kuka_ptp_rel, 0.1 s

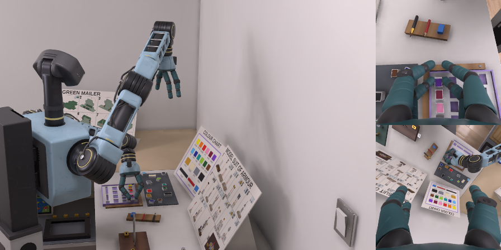R joints 142 -7 -125 32 -30 116 127, 472 -33 464, 0 0 -100, 0 100 0, 112, tips 19 -66 131, 19 66 131, -19 66 131, -19 -66 131. L joints 65 46 -82 110 99 -65 25, 375 36 38, -22 -53 -82, -86 50 -9, 11, tips 19 13 131, 19 -14 131, -19 -14 131, -19 14 131. Torso joints 643. Base. Camera -627 -1516 931, 60 73 -31, 78 -63 2

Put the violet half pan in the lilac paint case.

R: PTP_REL {A1 -0.02, A2 -0.03, A3 0.00, A4 -0.06, A5 -0.01, A6 0.02, A7 -0.01}
L: PTP_REL {A1 0.22, A2 0.24, A3 -0.29, A4 0.21, A5 0.15, A6 0.19, A7 -0.05}
L: GRIP(11.2)
